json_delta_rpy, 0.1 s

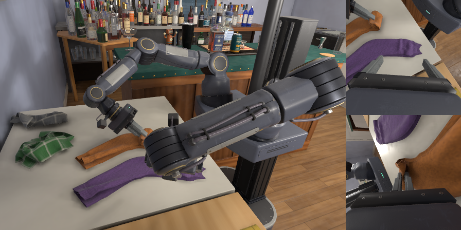R 485 0 813, -66 41 -63, 54 -33 -78, 7. L 472 265 879, -38 -55 -74, -83 56 0, 110. Base. Camera 685 681 1301, -37 -79 -49, -91 40 4

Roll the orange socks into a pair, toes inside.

{"right": {"grip": 0.17}}
